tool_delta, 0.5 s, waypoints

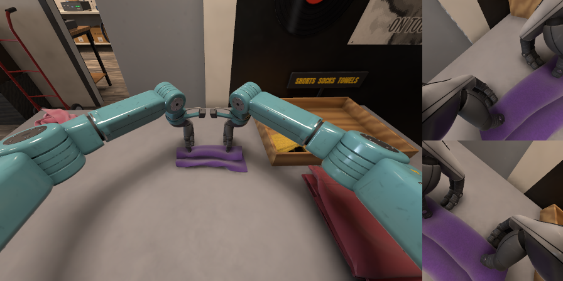R 62 439 442, -9 93 -35, 0 35 94, 30, tips 15 25 124, 21 69 125, 4 70 125. L -79 439 441, 10 93 -35, 0 -35 -94, 29, tips 15 -25 124, 21 -69 125, 4 -69 125. Base. Head 0 43. Camera 1282, 0 68 73, 100 0 0

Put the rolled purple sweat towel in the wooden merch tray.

R500497503511500501485t500506500i500493500m500490500 L500503502490500499485t500493500i500507500m500509500
